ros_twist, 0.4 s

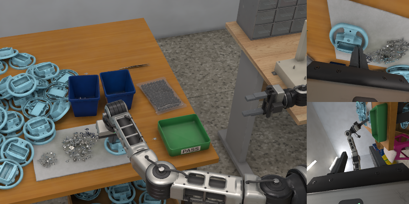R 489 73 134, 0 100 0, 0 0 -100, 60. L 546 539 43, 36 0 -93, 1 100 0, 1. Camera -650 806 1304, 71 -24 -66, -30 -95 3

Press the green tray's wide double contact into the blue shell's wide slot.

right_twist: {linear: {x: 0.000, y: 0.000, z: 0.000}, angular: {x: 0.00, y: 0.00, z: 0.00}}
right_gripper: {position: 0.060}
left_twist: {linear: {x: 0.000, y: 0.000, z: 0.004}, angular: {x: 0.01, y: 0.02, z: 0.00}}
left_gripper: {position: 0.000}
